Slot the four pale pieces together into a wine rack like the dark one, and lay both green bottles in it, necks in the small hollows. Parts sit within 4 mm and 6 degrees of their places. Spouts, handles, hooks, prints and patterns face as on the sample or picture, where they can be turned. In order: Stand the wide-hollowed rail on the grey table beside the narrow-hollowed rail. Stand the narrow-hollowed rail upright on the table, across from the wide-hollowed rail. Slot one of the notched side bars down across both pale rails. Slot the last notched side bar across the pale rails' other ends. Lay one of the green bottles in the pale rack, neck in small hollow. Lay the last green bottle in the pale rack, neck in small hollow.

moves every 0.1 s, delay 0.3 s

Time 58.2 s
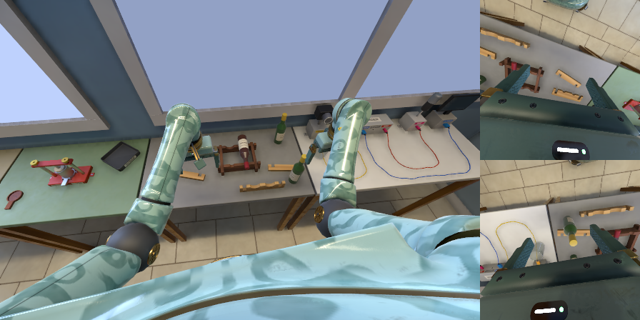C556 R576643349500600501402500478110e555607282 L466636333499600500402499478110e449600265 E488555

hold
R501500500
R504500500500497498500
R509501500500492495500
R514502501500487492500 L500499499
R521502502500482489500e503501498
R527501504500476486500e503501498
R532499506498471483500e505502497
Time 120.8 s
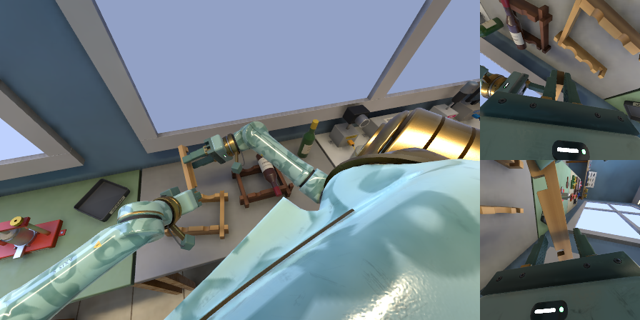C552 R460618338408533476477409464050e564609301 L468629314522574563412543481013e408585224 E455552

R497508489500498491460 L477503494496503500500
R493513484499497486460e498497509 L465506491494504501500
R492516481498497483468 L459507488493505501500
R492517480499497482500 L457508487493505501500
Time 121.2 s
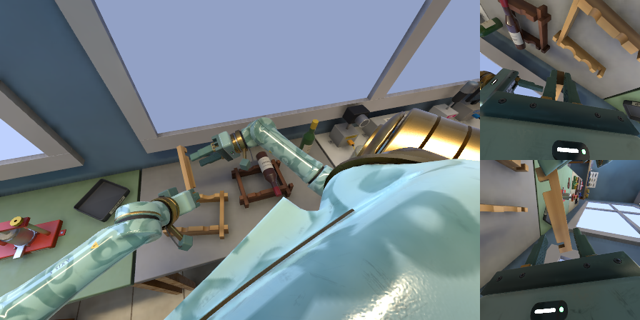C552 R465617339409535476475410464050e568607302 L466629313522575563412543481013e407584223 E455552

R491515482499496481500 L462509488492505501500
R489513485499496481500 L470511488493505502500
R486511489500496481500 L479513488493505504500
R483508492500495481500 L489516487494504505500
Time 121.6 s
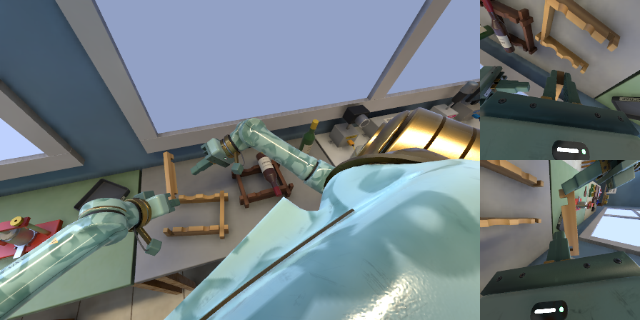C552 R462624332421554472456417464000e566605307 L450632309525581553410540483013e398576219 E455552

R482505496501495481500e459490525 L497517487495504506500
R481503499501495481500e455489522 L504518487495504506500
R479502499502495481500 L508517488495504507500
R480502499503495482500 L508514489496504508500
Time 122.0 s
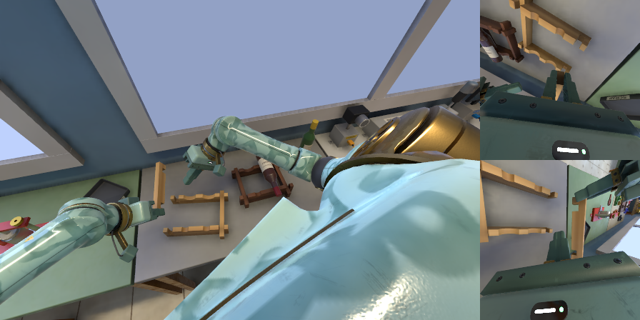C552 R456629327440574468438432461000e556601318 L441638304525587543407534485013e395572217 E455552

R481503497504495482500 L507510489497504510500
R483504495505495482500 L504506489498504512500
R485509493505495483500 L502505491499503513500
R488516492505495484500 L499509493499502512500
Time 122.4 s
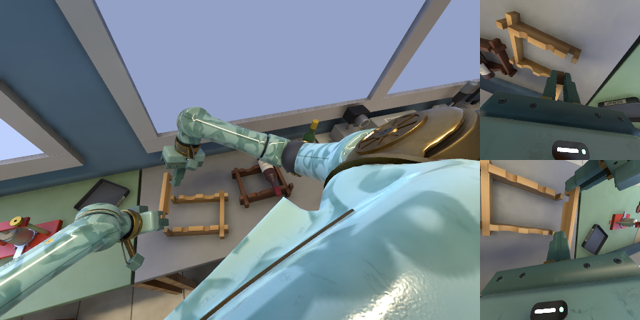C552 R448630326465588467425453455000e536596326 L443645299518592535403524489013e397573219 E455552

R492521493505495486500 L499514495499502510500
R496522496503497491500 L499518497499502507500
R499517498502499495500 L500515498
L501508499
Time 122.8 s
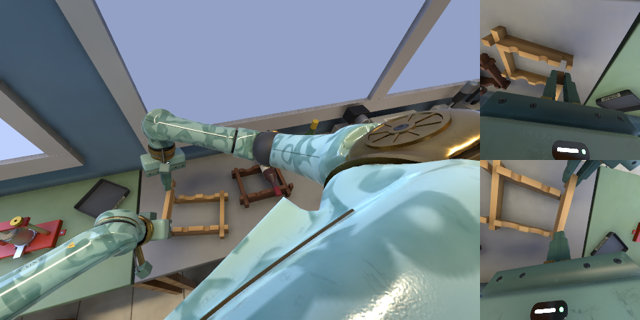C552 R441635324491596472419476446000e518589327 L444648295503595532400506493013e399574223 E455552

R500501499
hold
hold
R500510500 L499506500500500501500
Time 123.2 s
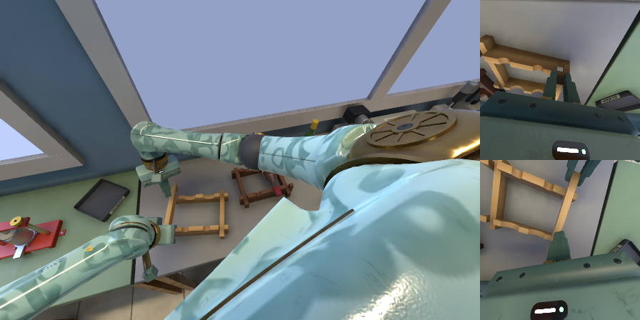C552 R440641322501597475419486443000e511589324 L443654294498595531400500495013e401577224 E455552

R500521500500499500500 L498512499
R500522499 L499514499
R500517499 L500512500
R501514499 L501512500e504504502
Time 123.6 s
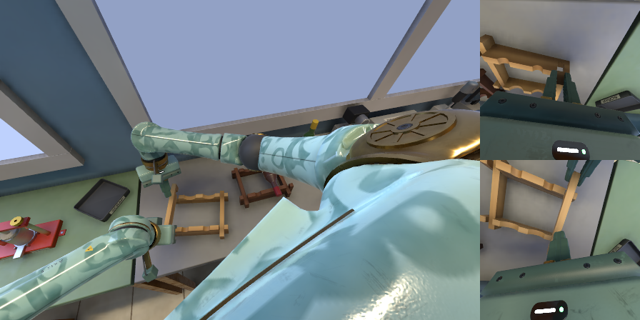C552 R440643323501597475419486443000e511589323 L443655294498595531400499494013e402577224 E455552

R501513500 L501513499
R500514501 L500514499
R500515501 L500514499
R500509499
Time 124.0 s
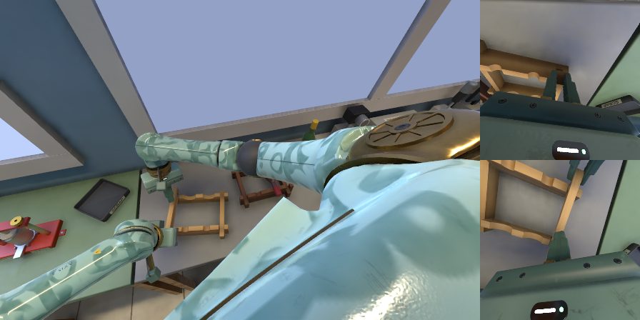C552 R440651323501597475419486443000e510591321 L443660294497595532400499494013e404580224 E455552

R500503499
hold
hold
L501504500
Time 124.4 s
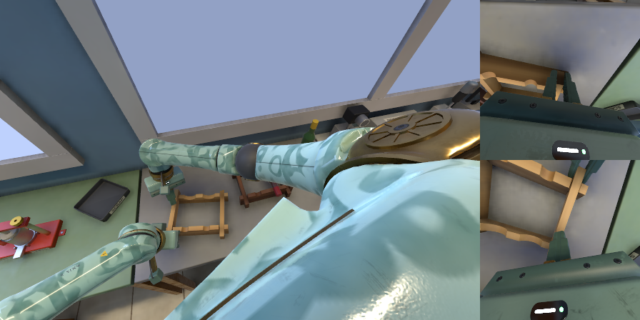C552 R440657323501597475419486443000e509592319 L443665294497595532400499495013e405582224 E455552

R500501501501500500500 L501506500
R500502501 L501507500
R500504500 L500506499
R501506499 L501506499
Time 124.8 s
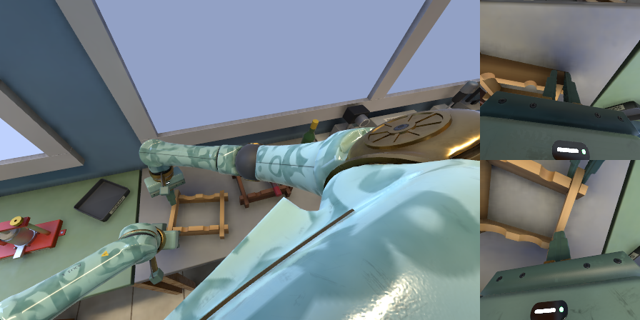C552 R440657323501597475419486443000e509592319 L443665294497595532400499495013e405582224 E455552

R501507499499500500500 L501506499499499500500
hold
R500501500
hold
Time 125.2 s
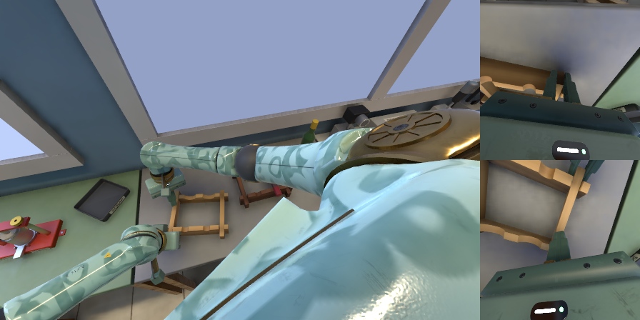C552 R440659323501597476419487443000e509592318 L443667294497595532400499494013e406583224 E455552

hold
R500503500 L500503499
R500507500 L500506499
R500508500 L500507500
R500508500 L501505500
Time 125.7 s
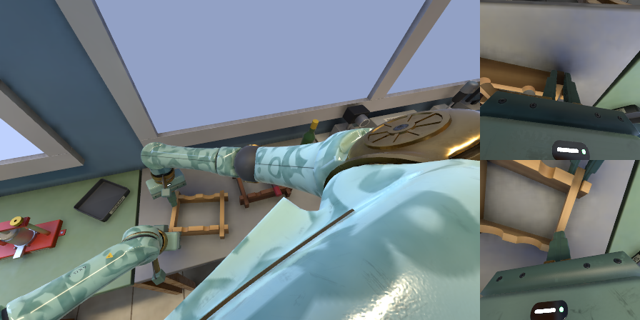C552 R440660323501597475419486443000e508593318 L443668294497595532400499494013e407584224 E455552

R500509500
R500509500
R501509500 L500504500
L500507500
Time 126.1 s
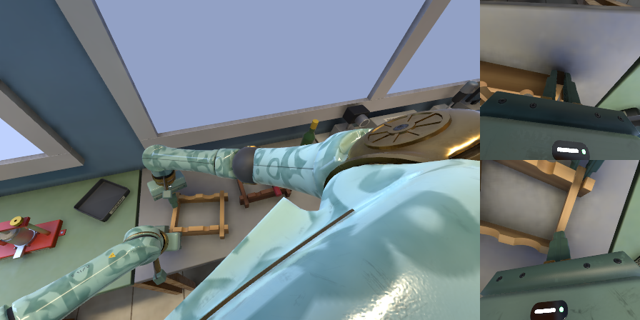C552 R440663323501597475419486443000e507593317 L443670294497595531400499493013e407585224 E455552

L500508500
hold
hold
R501507500 L500504500
R500504499 L500501499
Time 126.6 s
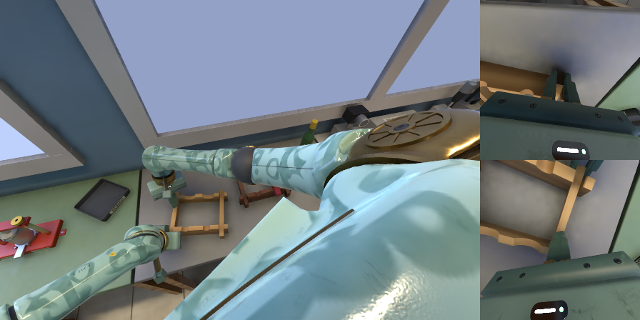C552 R439663323501597476419486442000e506592317 L442670295497595531400499493013e407585225 E455552

R500502499 L500500499
R501500500 L500500500500501500512
R501497500
R501493500 L500498499
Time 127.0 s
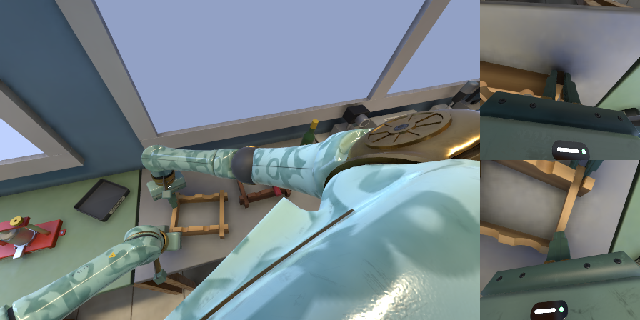C552 R440663323501597475419487442000e507592317 L443670294497595531400499493013e408585224 E455552

R500488500 L501490497
R500484500 L501481495
R500477499 L500472492e486485497
R501473499499500500500 L499466490
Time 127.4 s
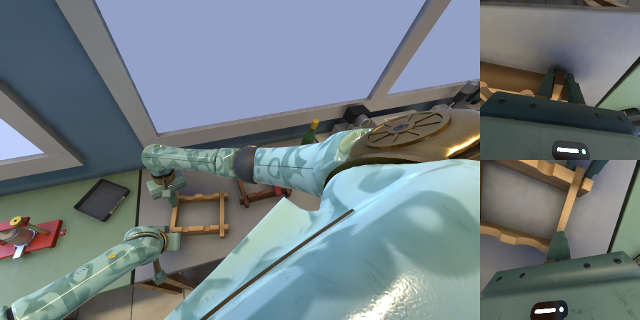C552 R440661323501597475419486443000e508593317 L443670294497595531400499494025e408585224 E455552

R507475499496501500500 L497459490500498499500
R514479497491503500540 L492454493501496497500
R522487496486505500540 L487454497502495494500
R529493494483505500540 L484457500503494493500
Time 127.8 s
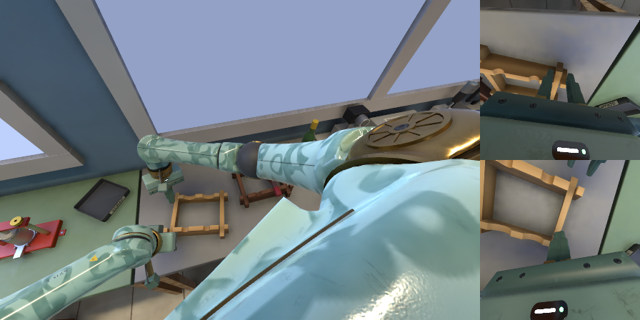C552 R440651322501597474419485443000e510592320 L443657290497595531400499493025e402579222 E455552

R538494492483503499533 L483462501503493493500
R547490489484501498500 L484466500502494494500
R553486487487498497500e545502509 L488474498501496495500e488482488
R554484487490495496500 L491481497501497497500e491486490
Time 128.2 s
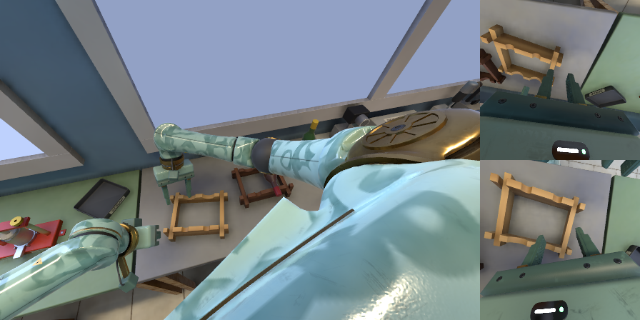C552 R450646321499590456416475452072e519593324 L438639289502594535401508486025e393570216 E455552

R553482487492494496500 L492486496501498498500e494490491
R553481486493493496500 L493490495
R553480486494492496500 L495491495
R554480486495491495500 L496493494
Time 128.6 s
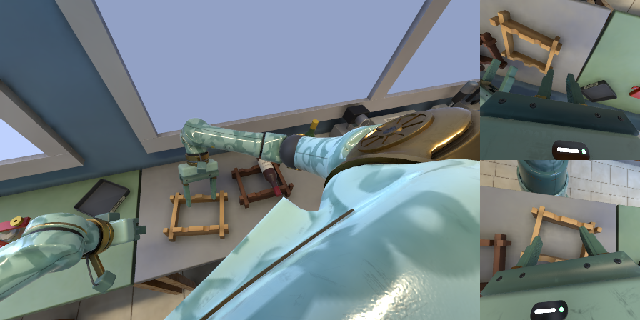C552 R472641316504581442416471453073e538594329 L432629288506593537403514480025e388563210 E455552

R554481487496490495500e537481508 L496494494
R554481488496490495500e535480506 L495494494
R555483490496489494500e533477506 L495494493
R556485493496488493500e531475505 L495493492500501501500
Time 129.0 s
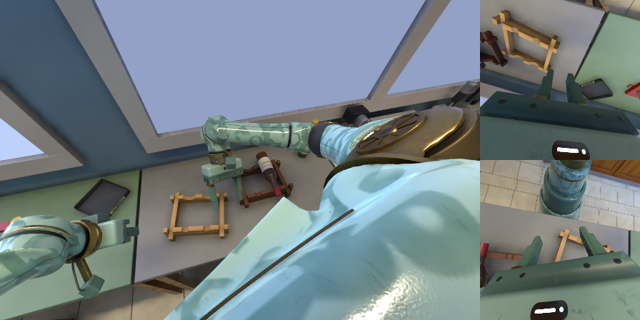C552 R494633310515577438421472446073e555587333 L430625286506593537403515479025e386560207 E455552

R558490497497486492500 L495493490
R558493501498484492500 L494493489499502502500
R556499505499483491500 L494493488499503502500
R552504510499483490500 L494493488499503503500
